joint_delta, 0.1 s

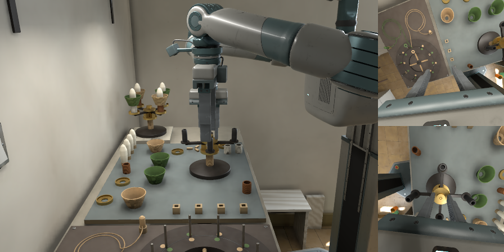R joints 100 22 -99 112 -83 82 -165, 518 -35 157, -1 0 -100, 96 -29 0, 39. L joints 105 49 -87 100 -78 102 -148, 595 300 294, 0 0 -100, -36 -93 0, 70. Torso joints 742. Base. Camera 760 1056 564, -15 -94 -31, -99 16 -3

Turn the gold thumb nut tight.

R501499499503496500496461 B500500500
